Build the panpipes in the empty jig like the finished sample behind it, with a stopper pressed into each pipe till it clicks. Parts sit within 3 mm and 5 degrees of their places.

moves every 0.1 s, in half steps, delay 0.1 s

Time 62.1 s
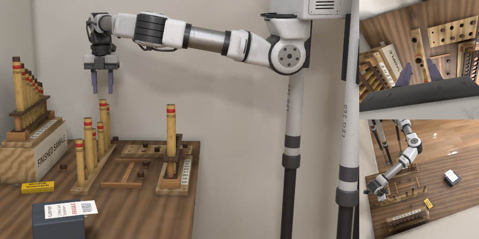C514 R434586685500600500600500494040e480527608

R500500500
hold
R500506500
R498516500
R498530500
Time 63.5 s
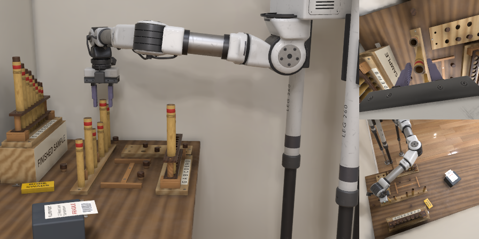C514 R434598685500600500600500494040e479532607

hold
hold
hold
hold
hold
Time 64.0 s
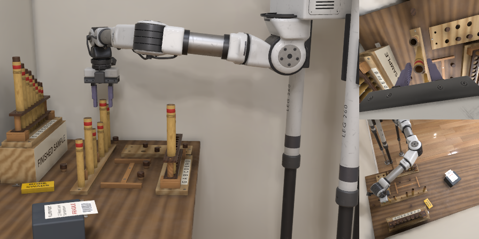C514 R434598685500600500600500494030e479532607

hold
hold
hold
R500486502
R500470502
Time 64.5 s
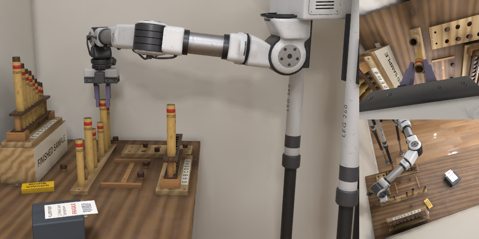C514 R434597685500600500600500494023e479532607

R500456500
R503450496
R515456485
R530464469
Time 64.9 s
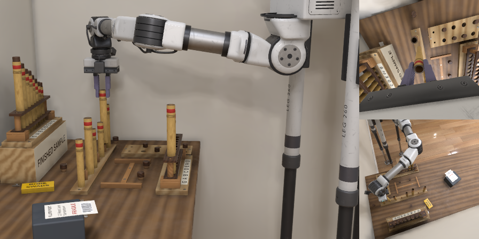C514 R435587684500600500600500494023e480527606

R551472447
R566476431
R573478424
R576480423
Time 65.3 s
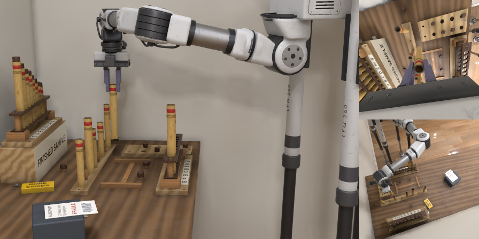C514 R448581670499600501600501494023e484521587

R576482423
R574482422
R576480423
R576482423
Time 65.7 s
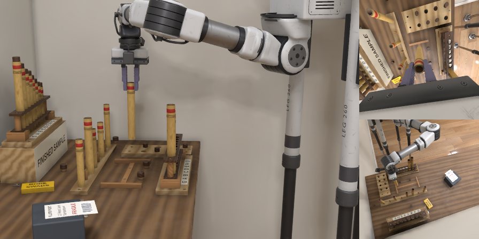C514 R464577654499600501600501494023e493516568

R576482423
R576482423
R576482423
R573482424
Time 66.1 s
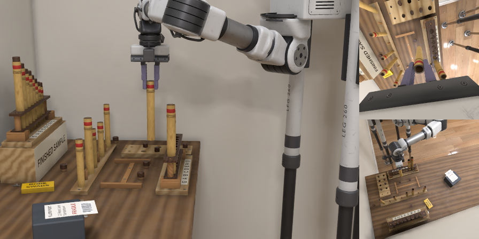C514 R481573637499600501600501494023e506513550

R566488431
R556494443
R537504464
R518510483
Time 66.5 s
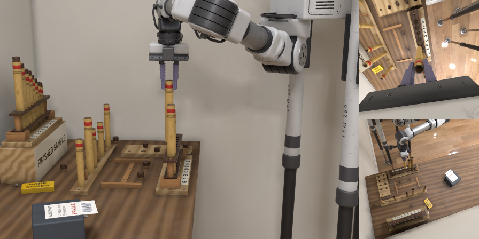C514 R493572625500600501600501494023e519514539

R505510495
hold
hold
hold
hold
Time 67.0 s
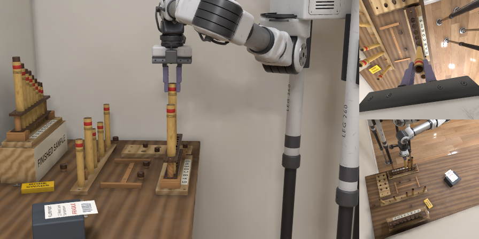C514 R494573625500600501600500494023e519515538

R499506496
R500512492
R500514492e501516494
R501514496
R500514498
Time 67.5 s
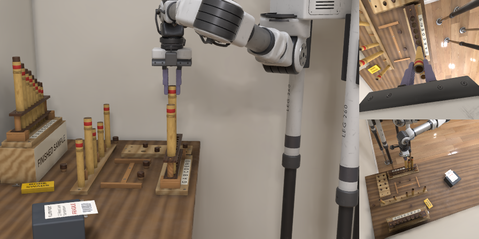C514 R494575623500600501600500494023e519517537

R500512498
R500506500
hold
hold
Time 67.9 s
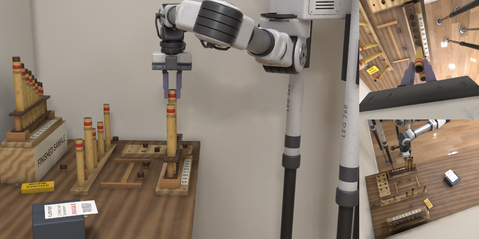C514 R494577623500600501600500494023e519518537

hold
R500510500
R500524500
R500540500
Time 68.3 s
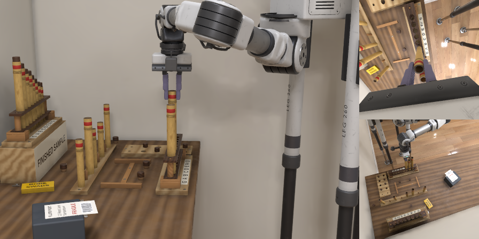C514 R494580623500600501600500494023e519519537

R502550500
R502548500
R500538502
R500534500
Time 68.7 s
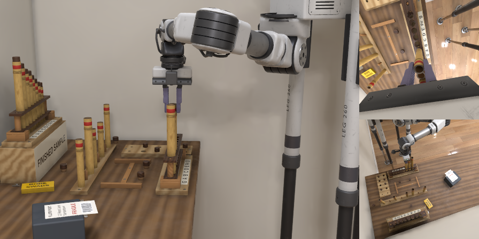C514 R494590623500600501600500494023e517523536

R500534500
R500530500
R500524498
R500514500
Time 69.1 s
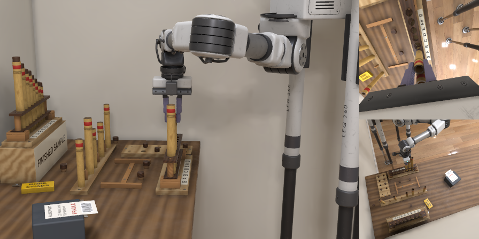C514 R494596623500600501600500494023e516526536

R500504500
hold
hold
R500502500500500500514
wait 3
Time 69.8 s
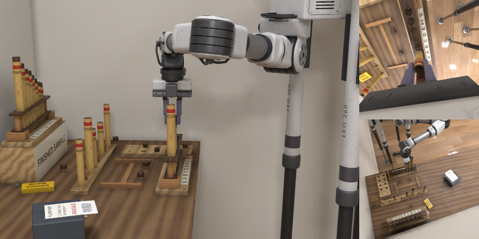C514 R494597623500600501600500494023e516526536

hold
hold
R500494500
R498480500
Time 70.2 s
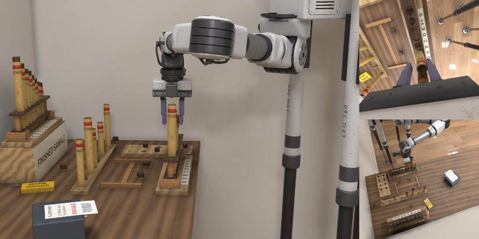C514 R494596623500600501600500494037e516526536

R498466500
R500456500
R484456501500500500503
R456466506
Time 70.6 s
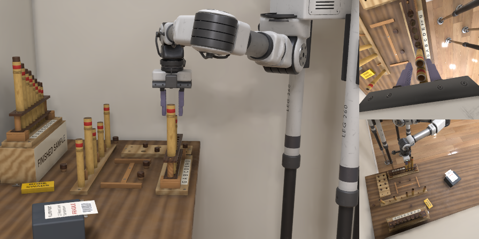C514 R492588623500600501600500494037e517522537

R429478509
R408486511
R396492513
R391494514
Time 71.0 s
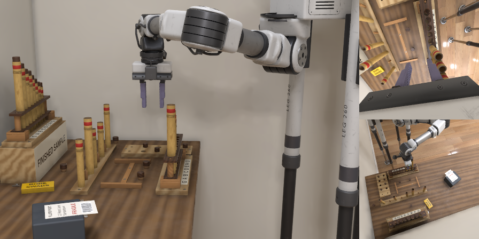C514 R474584626501600501600499494040e510522543

R392492512
R392492512
R390494514
R390496514
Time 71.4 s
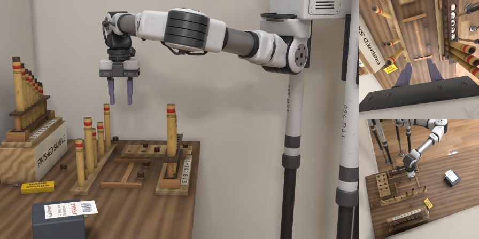C514 R450583628501600501600499494040e500523553

R400504511
R415518510
R438530506
R467532504
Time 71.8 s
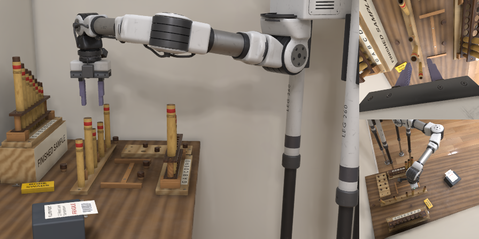C514 R432586630501600501600499494040e492527563

R489526502
R498512500
hold
hold
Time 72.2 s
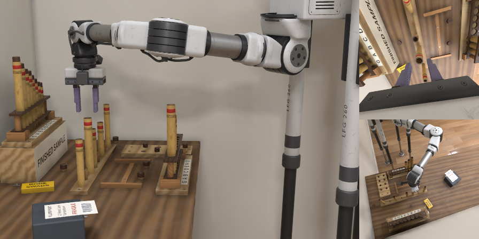C514 R430589630500600501600500494040e491528564

hold
R500510500
R500522500
R500538500
R500544500
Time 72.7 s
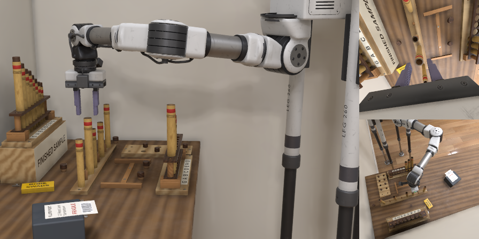C514 R430594630500600501600500494040e491531564

R502538500
R502528500
R500516500
hold
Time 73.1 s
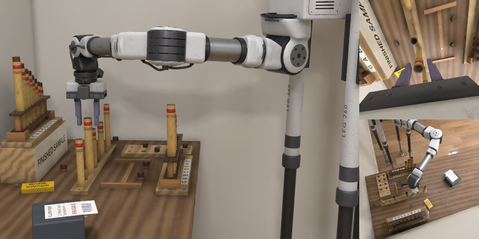C514 R431600630500600501600500494040e491534563

hold
R500500500500500500480
hold
hold
hold
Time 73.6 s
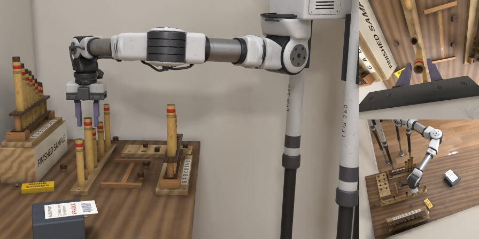C514 R430600630500600501600500494025e491534563

hold
hold
R500484500
R500468500
R500456500
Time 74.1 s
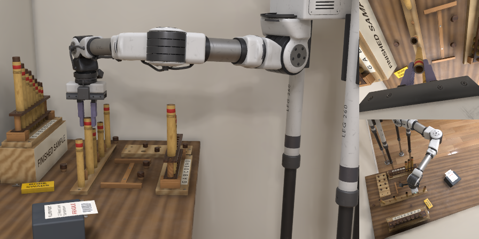C514 R430598630500600501600500494023e491532563

R506450501
R526452501
R551460502
R577466500
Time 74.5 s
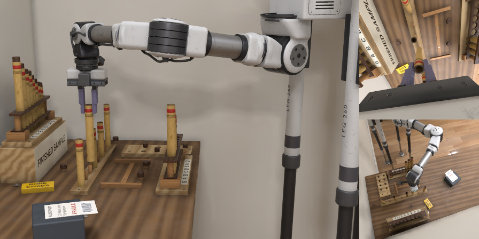C514 R434588630500600501600500494023e494526561

R598470500
R607474502
R609476503e536484460
R609474503
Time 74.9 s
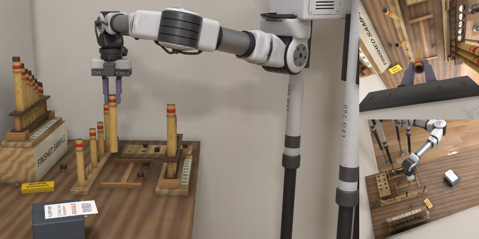C514 R455581631499600501600501494023e502521552

R610474501
R610474501
R607476502
R597482502
